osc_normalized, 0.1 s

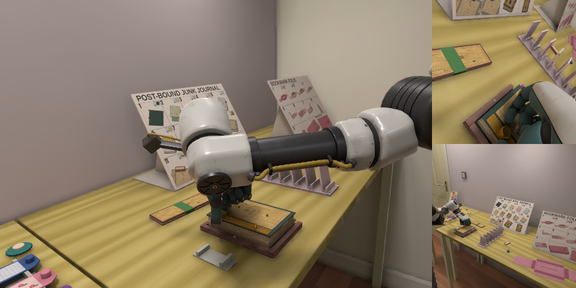R 492 -334 813, 0 1 -100, -39 -92 -1, 13, tips 16 27 106, 17 67 108, 6 44 73, -10 40 62, -21 39 58. Base. Camera 541 181 1092, -8 -97 -25, -99 10 -5

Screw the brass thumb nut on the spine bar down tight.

[0.000, 0.000, 0.000, -0.013, 0.004, 0.258, 0.73, 0.000, 0.000, 0.000, 0.000, 0.000, 0.000, 0.000, 0.000, 0.000, 0.000, 0.000, 0.007, 0.000, 0.000, 0.000, 0.000, 0.000, 0.000]
